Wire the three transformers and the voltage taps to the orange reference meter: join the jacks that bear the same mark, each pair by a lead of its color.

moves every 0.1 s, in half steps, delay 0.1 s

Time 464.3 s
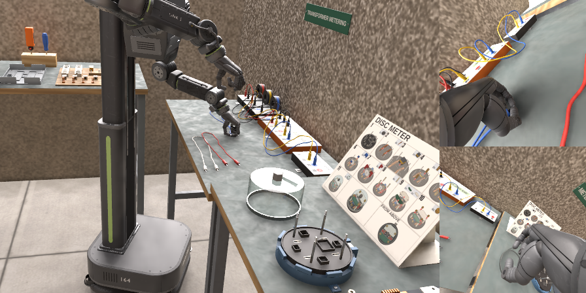C524 R518595570500600500600500502012t514522591i514557592m505537562r492534555l482533550e428526544 L530684691497599486402500520000t515469589i516456590m505464560r492466554l482467549e446625740

L487488485500476500500t501495498i501504498r500500498e472504461
L482490481500468500500t500498499i500502499m500500497r500500498l500500498e471504458
L480494480500464500500i500502499r500500498l500500498e472502456
L480500480500464500500i500502499e476502456
L483506484500470500500t500498499m500499499r500499499l500499499e482500463
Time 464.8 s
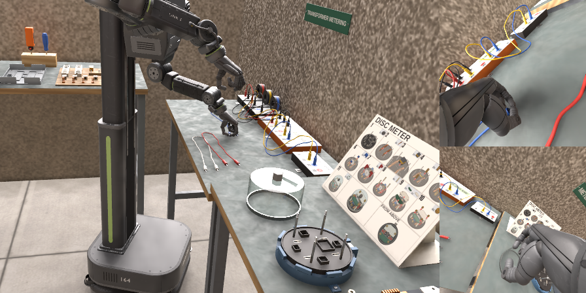C524 R518595570500600500600500502012t514522591i514557592m505537562r492534555l482533550e428526544 L527682688500599486400500503000t515468589i516456591m505464556r492466551l483467546e440625733

L486508487500476500500e487500470
L493506492
hold
hold
hold
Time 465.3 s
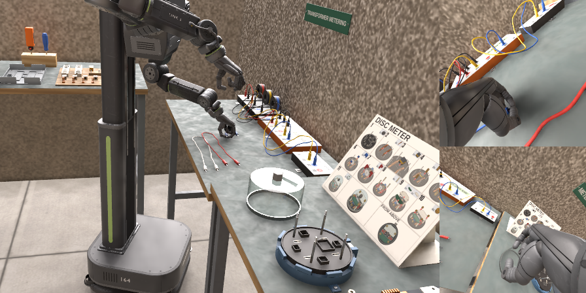C524 R518595570500600500600500502012t514522591i514557592m505537562r492534555l482533550e428526544 L525683685502599486401500487000t514468589i516456591m505463555r492466550l482466545e438625727

hold
hold
L498500504
L500502504
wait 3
Lt501498500
Lt500499500i500501500
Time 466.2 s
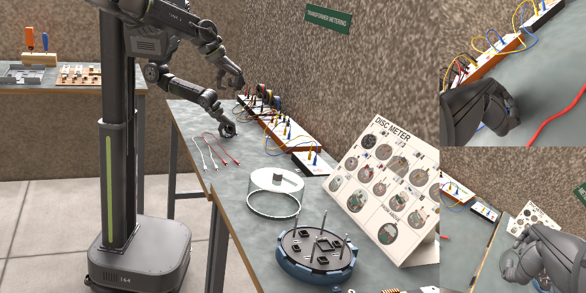C524 R518595570500600500600500502012t514522591i514557592m505537562r492534555l482533550e428526544 L525684685502599486401500487000t514469589i516456591m505463555r492466550l482466545e438625728

Lt500501500i500499500
Li500498500
Lt500502500i500498500
Lt500503500i499497500
Lt500507501i499492500m500500501r500500501l500500501
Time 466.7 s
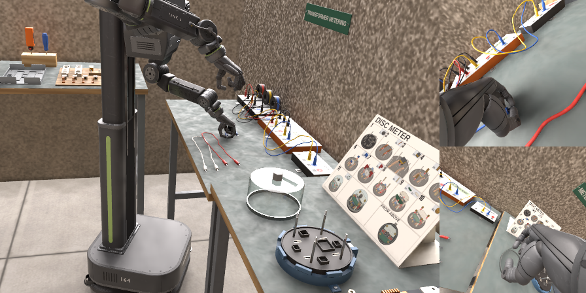C524 R518595570500600500600500502012t514522591i514557592m505537562r492534555l482533550e428526544 L525684685502599486401500487000t514470590i516454591m505463555r492466550l482466545e438625728

Lt500511502i498488500m500500502r500501503
Lt500511502i498488500r500501504
Lt500509501i499495501m500500505l500500501
L499498502t500507500i500500501r500500503l500500501
L500486504498498499500m500501504l500500501e503500517
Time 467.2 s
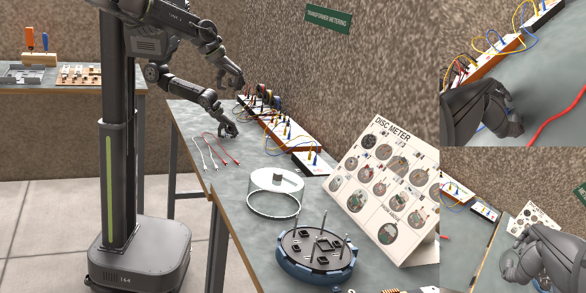C524 R518595570500600500600500502012t514522591i514557592m505537562r492534555l482533550e428526544 L525684685502599486401500487016t514480590i514441591m505463558r492467553l482466546e438625728

L501472512495496498500t500497500l500501504e509498537
L508464526486492498500t500496500m500500502e513494559
L514466542476490496500t500495500m500500501e508488565
L519472555468486494500t500499500i500501499e500484564
L525478562464484492500t500497499i500504498m500500499r500500499l500500499
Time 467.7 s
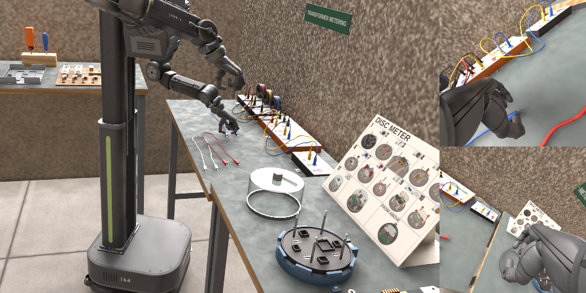C524 R518595570500600500600500502012t514522591i514557592m505537562r492534555l482533550e428526544 L527679689504598480401500484015t514480590i514443592m505463562r492466555l482467550e440625736

L526482564460482491500t500499500i500501500m499500500r499500500l501500500
L524486564461482489500t500499500i500501500m499500500
L521488556467484490500t500499501i499498501m500500501r500500501
L515492544475486493500i500499500
L509494528485492495500
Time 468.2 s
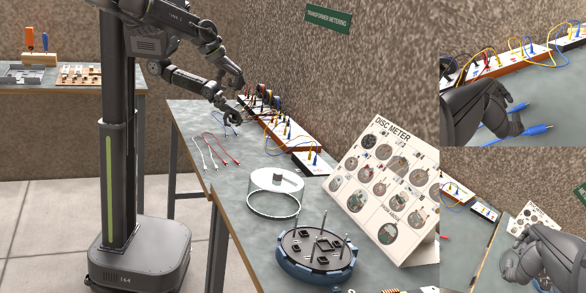C524 R518595570500600500600500502012t514522591i514557592m505537562r492534555l482533550e428526544 L532674701514588455404500472012t514478590i514445591m505464562r491467555l482467550e438620747

hold
hold
hold
L506520487500502500500
L513542475500504500500
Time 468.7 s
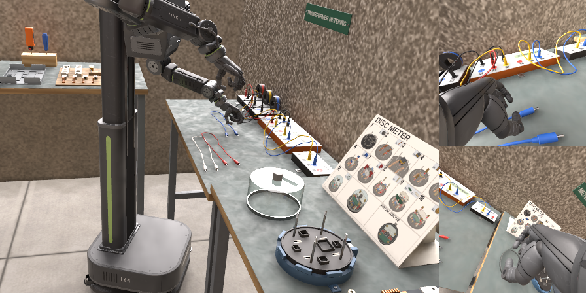C524 R518595570500600500600500502012t514522591i514557592m505537562r492534555l482533550e428526544 L534674704517585450405500468011t514478591i515444591m505464563r492467556l483467550e438619750

L517556473500506500500
L513554477
L507538490
hold
hold
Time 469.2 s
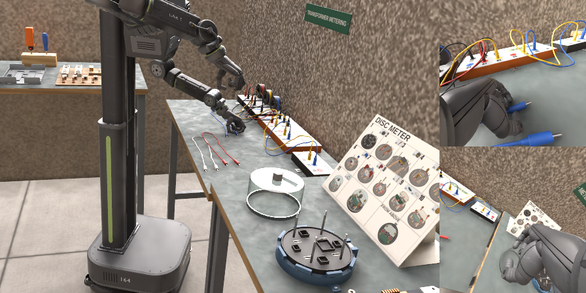C524 R518595570500600500600500502012t514522591i514557592m505537562r492534555l482533550e428526544 L537683699516585449404500471011t514477591i515444591m505464563r492467556l483467550e443623745

hold
hold
Lt500498501i500502501
Lt499496500i500504500
hold
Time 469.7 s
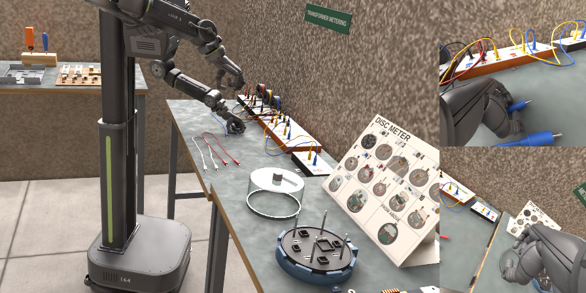C524 R518595570500600500600500502012t514522591i514557592m505537562r492534555l482533550e428526544 L537683699516585449404500471011t515477590i515444591m505464563r492467556l483467550e443623745

Lt499496500i500505500
hold
Li500504501
Lt499498500i500504500
Lt499503500i500504500
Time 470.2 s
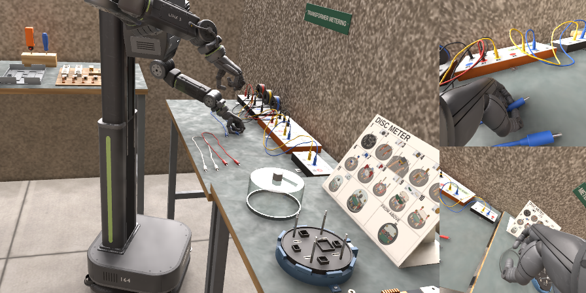C524 R518595570500600500600500502012t514522591i514557592m505537562r492534555l482533550e428526544 L537683699516585449404500471004t515473590i515450591m505464563r492467556l483467550e443623745

Lt499500499i500502499
Lt500496498i501504498m500500498r500500498l500500498
Lt500492497i501507496m500500497
Lt500492497r500500497
L497502501t500492497i501507497m500500497l501500498
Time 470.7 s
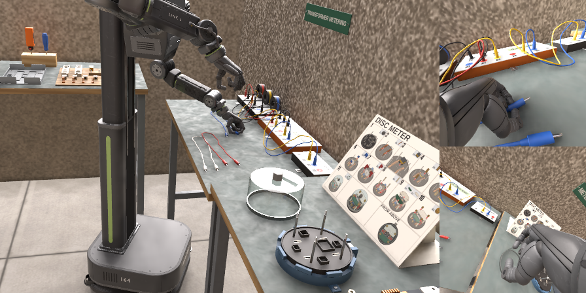C524 R518595570500600500600500502012t514522591i514557592m505537562r492534555l482533550e428526544 L537684699516585449404500471002t515473589i516452590m505464561r492467554l482467549e443623745

L497494501m500500497r500500498
L497484501r500500498l501500498
L499470502t500494498i501506498m500500497r500500498l500500498
L499458502t500496499i500504499r500500498l500500498
L499452502t500497500i500503499m500500497r500500498
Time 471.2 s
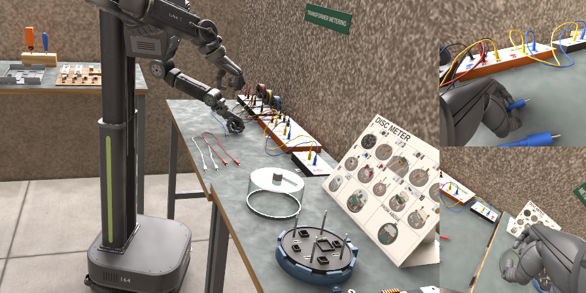C524 R518595570500600500600500502012t514522591i514557592m505537562r492534555l482533550e428526544 L537681699516585449404500471002t515472589i515452591m505463557r492467551l483467546e442622745

L499454502i501503498m500499498r500499498l500499499
L499468502t501497499
hold
hold
Lm500500501r499499500l500499500
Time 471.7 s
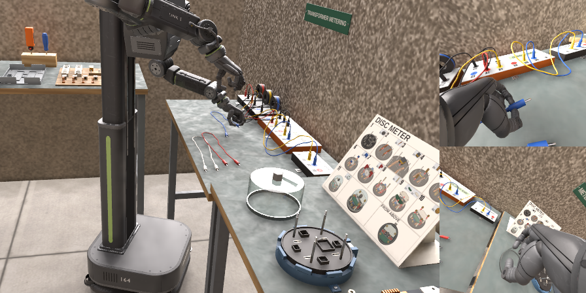C524 R518595570500600500600500502012t514522591i514557592m505537562r492534555l482533550e428526544 L537674699516585449404500471003t515473590i516452591m505463554r492466549l482466545e441621747

hold
L499498502500502500500t500495498i500504498
L502492510506506501500t501493497i501506497r500499499l500500499
L507486519514514504500i501507497m500500499e529488542
L515478531522522505500t501492497m500500498e547480561
L518474539526528505500r500499499l500499499e559474573
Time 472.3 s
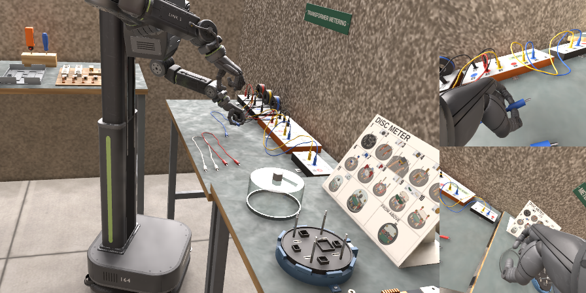C524 R518595570500600500600500502012t514522591i514557592m505537562r492534555l482533550e428526544 L537673700513586452403500474002t515472590i516452591m505463555r492465548l482466544e443621750

L521472545531530503500t501491496i502508496e563468573
L521474545531532503500t501492496
L521476545532532502500i501508496
L519478544532532502500
L519478544534532498500
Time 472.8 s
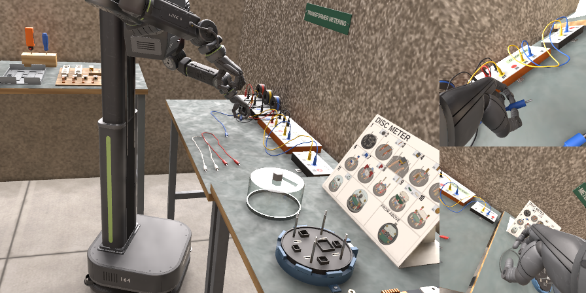C524 R518595571500600500600500502012t514522591i514557592m505537562r492534555l482533550e428526544 L541668709502595470400501496001t514471590i517452592m505463553r492464547l482465543e456614765

L518480543534532498500
L518480543533532495500
L518482543533532495500
L518484543532534493500
L517484545533534491500
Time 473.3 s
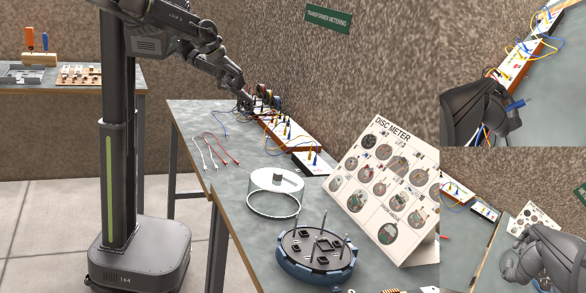C524 R518595571500600500600500502012t514522591i514557592m505537562r492534555l482533550e428526544 L545664719500600495402501520001t515471590i515452592m505463553r492464547l482465543e465606774

L515484544532532488500
L515484544530532487500
L515486544528532486500
L517488545529532485500
L517488545530532483500
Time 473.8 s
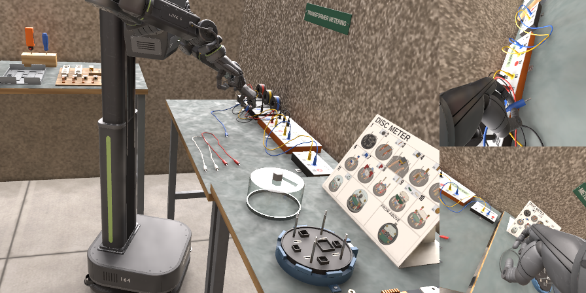C524 R518595571500600500600500502012t514522591i514557592m505537562r492534555l482533550e428526545 L550661729510598517410501544001t515471590i515452592m505463553r492464547l482465543e470598780

L515488544529532480500
L514488546527532479500
L514488546525532479500
L514488546525532479500
L514488546524532476500
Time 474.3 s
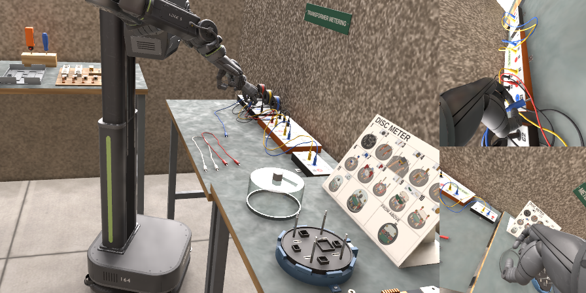C524 R518595571500600500600500502012t514522591i514557592m505537562r492534555l482533550e428526545 L554658740530590532424502564001t515471590i515452592m505463553r492464547l482465543e471590785

L513490548522532475500
L512490547521532474500
L513490548520532472500
L513490548520532472500
L513490548518532471500
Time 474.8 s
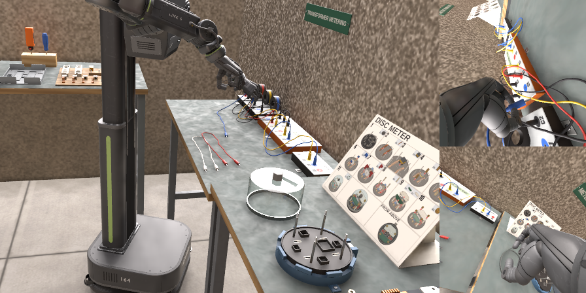C524 R518595571500600500600500502012t514522591i514557592m505537562r492534555l482533550e428526545 L558655750554576536442503581001t515471590i515452592m505463553r492464547l482465543e468584789

L513490548516532470500
L513490550514532469500
L514492552514530469500
L514494552512530468500
L514500550510530467500
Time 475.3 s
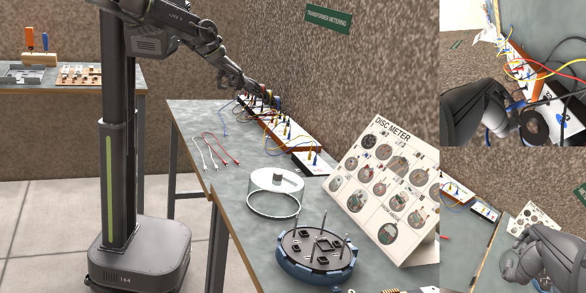C524 R518595571500600500600500502012t514522591i514557592m505537562r492534555l482533550e428526544 L563652760577557528464503593001t515471590i515452592m505463553r492464547l482465543e460589787

L511522544508526473500
L508548535505520478500
L504566520502512486500
L503566508
L502546501501502498500t501493497
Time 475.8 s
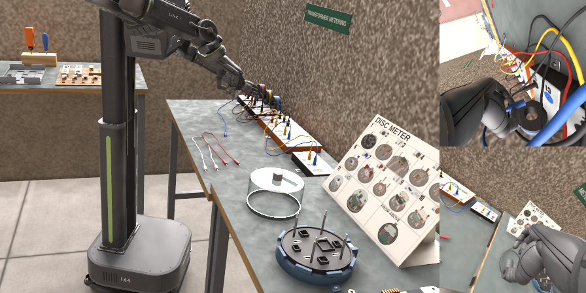C524 R518595571500600500600500502012t514522591i514557592m505537562r492534555l482533550e428526544 L566658769590540516482503598001t515471590i515452592m505463553r492464547l482465543e460602778

L503524499t501492497i502509495
L507506503t501493497i502508495
L512500508t501492497
L517498510
L519498511i500508496
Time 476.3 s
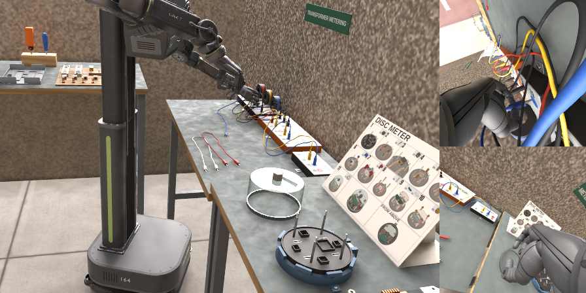C524 R518595571500600500600500502012t514522591i514557592m505537562r492534555l482533550e428526544 L567664769591539515483503598001t515471590i517452592m505463553r492464547l482465543e463606774

hold
L504498502
L493498497
L489498495
L490498498
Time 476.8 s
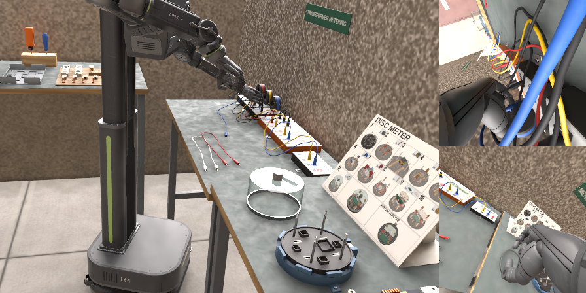C524 R518595571500600500600500502012t514522591i514557592m505537562r492534555l482533550e428526545 L570664770591540515483503598001t515471590i516452592m505463553r492464547l482465543e466606773

L494498499
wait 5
L496498498
hold
L496498498
hold
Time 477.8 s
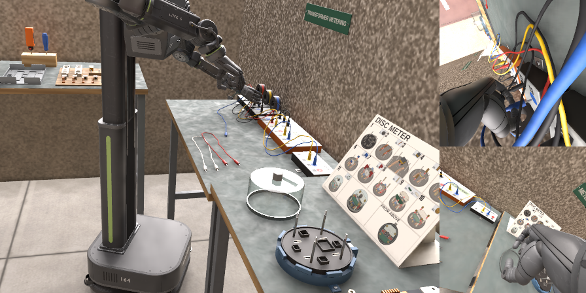C524 R518595571500600500600500502012t514522591i514557592m505537562r492534555l482533550e428526544 L569664770591540515483503598001t515471590i516452592m505463553r492464547l482465543e465606774

hold
L501498498
L504498495
hold
L501500498
L498504499
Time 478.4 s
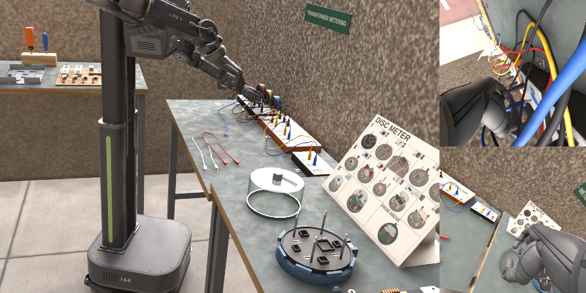C524 R518595571500600500600500502012t514522591i514557592m505537562r492534555l482533550e428526544 L569664769591540515483503598001t515471590i516452592m505463553r492464547l482465543e465606774

L498506499
L498508499
L497508501498500499500
L496504505491500500500
L494502508485500500500t502491496i501510494
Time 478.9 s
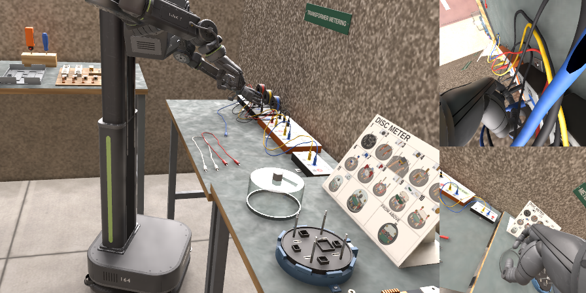C524 R518595571500600500600500502012t514522591i514557592m505537562r492534555l482533550e428526544 L569665769591539515483503598001t514471590i516452592m505463553r492464547l482465543e466607773

Lt502489495i501512493
Lt502487494i502513492
Lt503486493i503514491
Lt503487494
Lt502492497i501509495r500500499
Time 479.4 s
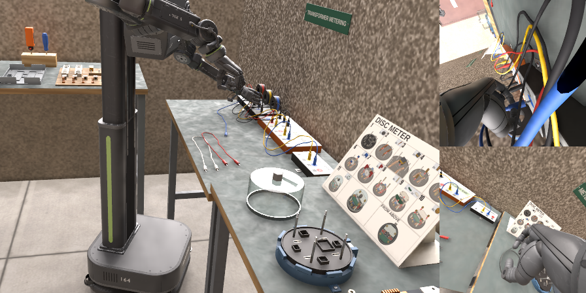C524 R518595571500600500600500502012t514522591i514557592m505537562r492534555l482533550e428526544 L569666770591540512483510598001t514471590i516453592m505463553r492464547l482465543e467608772

Li502508496
Lt502491496i502510495
L497500501t502486493i501514491
L498502504t502486492i500515490
L498506504497500501500t502483490i499517488
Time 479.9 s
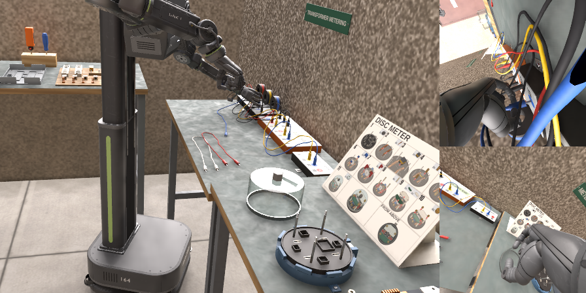C524 R518595570500600500600500502012t514522591i514557592m505537562r492534555l482533550e428526544 L569666770591540512483510598000t514471590i518453592m505463553r492464547l482465543e467608772

L498508504495500502500t503486492i502515490
L499512502489500504500
L499518502484500506500t504483490i504517488
L499522502479500508500t505480488i505520486
L499522502478500510500t505478486i505522483
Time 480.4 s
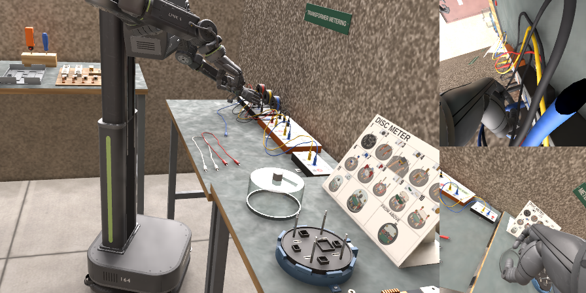C524 R518595570500600500600500502012t514522591i514557592m505537562r492534555l482533550e428526544 L569668770590543509482516597000t512470590i515453592m505463553r492464547l482465543e469608771

L499522502483500508500t507476483i506523480
L498522504t508474481i506525478
L498520504495500502500t510474480i507526477
L498512504500500500500t510474480
L497502501512500497500
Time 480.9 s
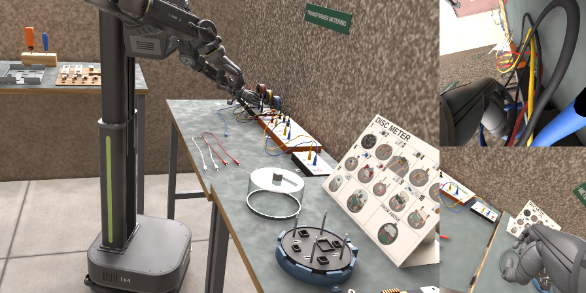C524 R518595570501600500600499502012t514522591i514557592m505537562r492534555l482533550e428526544 L569670770588547505482525595000t509468589i516453591m505463553r492464547l482465543e473609769

L498494499524500491500
L498492499521500492500
hold
L497496501505500498500
hold
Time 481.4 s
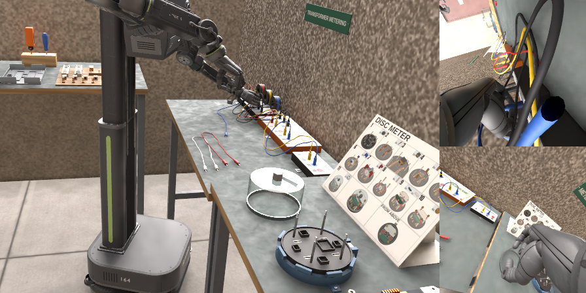C524 R518595571500600500600500502012t514522591i514557592m505537562r492534555l482533550e428526544 L569669770590543510482515597000t511469590i516453591m505463553r492464547l482465543e470609770

hold
L497496501t508475481i507525479
Lt506478484i505523483m500499499l500500499
L497492501t505482488i504519487
L498490499t505486492i503516491m500499498r500499499
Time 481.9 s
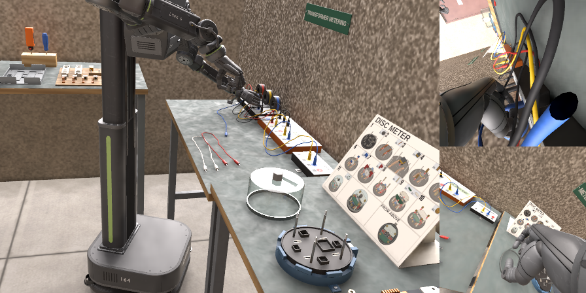C524 R518595571500600500600500502012t514522591i514557592m505537562r492534555l482533550e428526545 L569669770590543510482514597000t512469590i516453592m505462552r492464546l481465542e469609770

L500490500t504490495i502512494m500500499
L498490499t503492497i502509496
Lt502493497i501508496m500500501
L498492499t501494497i500507496r500501501l500500501
Lt500494497m500501502l501500501
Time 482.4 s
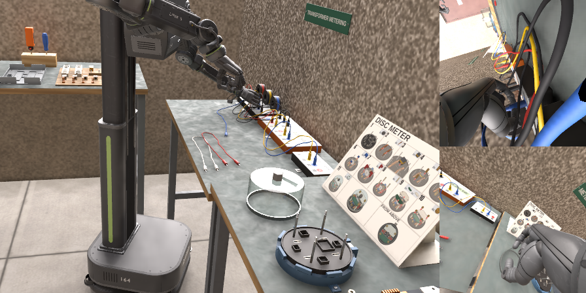C524 R518595571500600500600500502012t514522591i514557592m505537562r492534555l482533550e428526545 L569668770590543510482514597002t515471591i517452593m505462552r492463546l481465542e469608771

Lt500495498i500506497m500501502r500501502l501501502
Lm500501502
L496496500i501505497m500500502
L486492498t499497498i500502498m500501503r500501502l500500501
L470486497t499502499i499496498m500500505r500501503l500501503
L452464495t499505499i499492498m500500505r500502506l500501505
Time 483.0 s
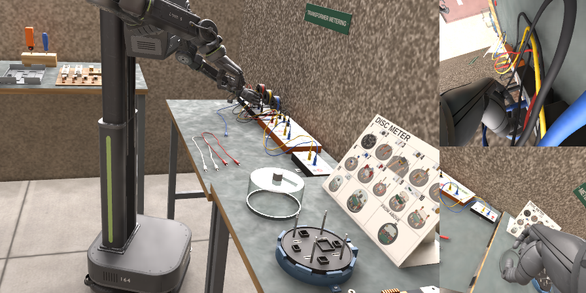C524 R518595571500600500600500502012t514522591i514557592m505537562r492534555l482533550e428526545 L569668770590543510482514597002t515472591i516452593m505463555r492464548l482466544e468608771

L441442491499498502500t500506500i499492499l500501505
L441434475499492513500t500504500r500501504
L447440458496484524500m500500503
L456460443494478532500
L465480436491476535500
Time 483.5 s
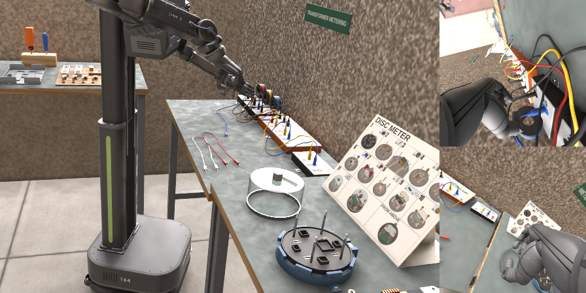C524 R518595571500600500600500502012t514522591i514557592m505537562r492534555l482533550e428526544 L558657767586549514477513596012t514477590i514444591m505463560r492467555l482467550e453599780

L472496437488474536500
L474504437487474538500
L475508440485474537500
L474508442483474536500
L474508442482472536500
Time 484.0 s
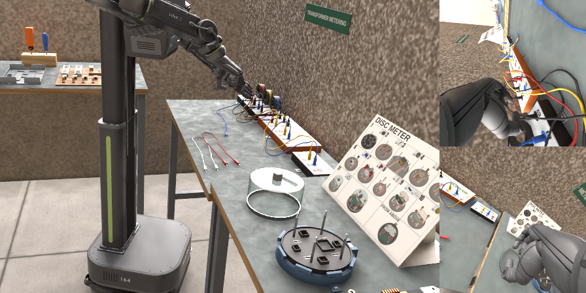C524 R518595571500600500600500502012t514522591i514557592m505537562r492534555l482533550e428526544 L551656754566571524455512589012t514478590i514443591m505463562r492467555l482467550e455586788

L475506445482472536500
L475508445480472535500
L475508445478472534500
L475510445474472532500
L475510445473472530500
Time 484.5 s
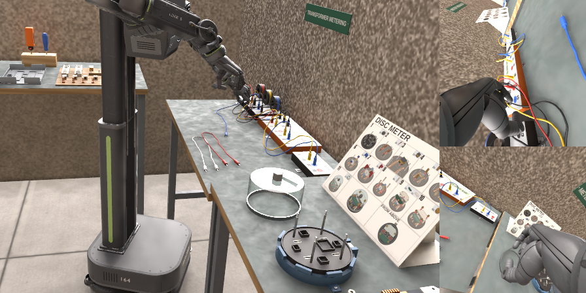C524 R518595571500600500600500502012t514522591i514557592m505537562r492534555l482533550e428526544 L545659741540589524435509575012t514478590i514443591m505463562r492467555l482467550e464583790

L477510445473472530500
L477510445472472529500
L476510447471472526500
L474510446470472523500
L473512448468472523500
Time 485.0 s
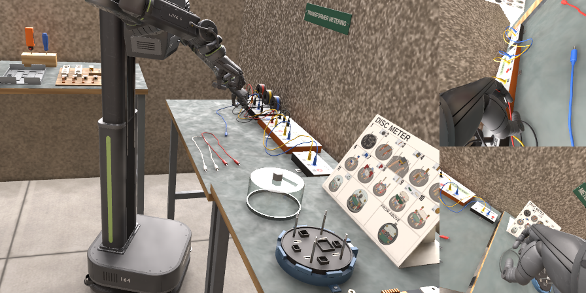C524 R518595571500600500600500502012t514522591i514557592m505537562r492534555l482533550e428526544 L539662729515598510419506558012t514478590i514443591m505463562r492467555l482467550e465589787

L473512448469472521500
L473512448467472520500e483534479
L473512448466470517500
L474512451464470517500
L474514451465470515500
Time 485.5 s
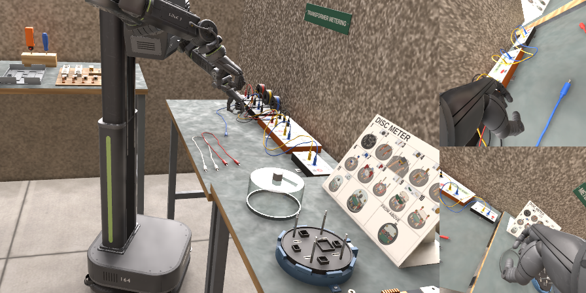C524 R518595571500600500600500502012t514522591i514557592m505537562r492534555l482533550e428526544 L533665717499599488408504538012t514478590i514443591m505463562r492467555l482467550e462597782

L474514451463470514500
L472514450464470512500
L472516450463470509500
L471520452464472508500
L476532461472478505500
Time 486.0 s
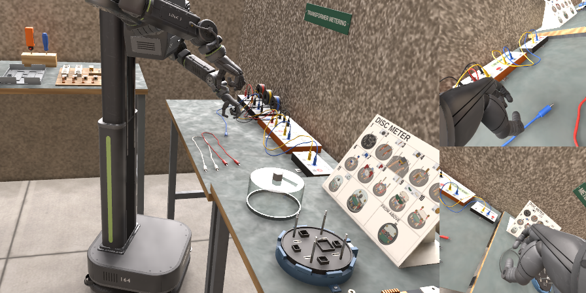C524 R518595571500600500600500502012t514522591i514557592m505537562r492534555l482533550e428526544 L527667705495592461401501515012t514478590i514443591m505463562r492467555l482467550e453606774

L481540474479484503500
L491532487
L495518496
L498506499498498499500
hold
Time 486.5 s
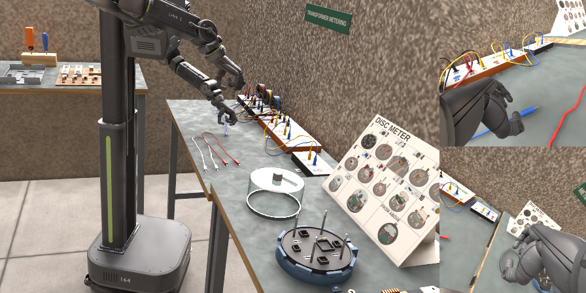C524 R518595570500600500600500502012t514522591i514557592m505537562r492534555l482533550e428526544 L524674699498585447400500504012t514478590i514443591m505463562r492467555l482467550e446611767

hold
L499518484500498500500
L499538469500496500500
L499552464
L500552471500496500500
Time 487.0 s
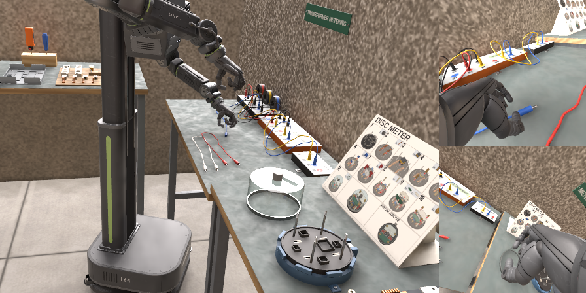C524 R518595571500600500600500502012t514522591i514557592m505537562r492534555l482533550e428526544 L524677696499585447400500502012t514478590i514443591m505463562r492467555l482467550e445614763

L499536484
L499518493
hold
hold
hold
